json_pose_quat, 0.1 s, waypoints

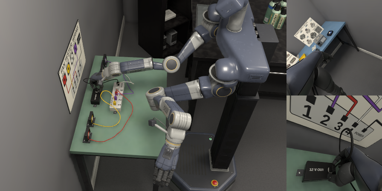R 721 -51 55, 10 4 -99, 89 -44 7, 17, tips 15 24 125, 15 69 125, 7 43 74, -10 40 66, -21 39 59. L 326 557 256, 0 -1 -100, -37 -93 1, 96, tips 15 12 123, 21 -106 124, 4 -106 125, -13 -107 122, -28 -104 102. Base. Camera 367 1136 1358, 4 -66 -75, -100 -7 0
{"right": {"position": [0.721, -0.051, 0.055], "rotation": [0.011, 0.847, 0.529, 0.053], "gripper": 0.017, "thumb": [0.015, 0.024, 0.125], "index": [0.015, 0.069, 0.125], "middle": [0.007, 0.043, 0.074], "ring": [-0.010, 0.040, 0.066], "little": [-0.021, 0.039, 0.059]}, "left": {"position": [0.326, 0.557, 0.256], "rotation": [0.003, 0.982, -0.187, -0.001], "gripper": 0.096, "thumb": [0.015, 0.012, 0.123], "index": [0.021, -0.106, 0.124], "middle": [0.004, -0.106, 0.125], "ring": [-0.013, -0.107, 0.122], "little": [-0.028, -0.104, 0.102]}, "base": [0.000, 0.000, 0.000]}

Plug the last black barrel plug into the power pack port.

{"right": {"position": [0.722, -0.051, 0.056], "rotation": [-0.012, 0.817, 0.573, 0.062], "little": [-0.021, 0.040, 0.058]}, "left": {"rotation": [0.002, 0.982, -0.188, -0.002]}, "base": [0.001, 0.000, -0.001]}
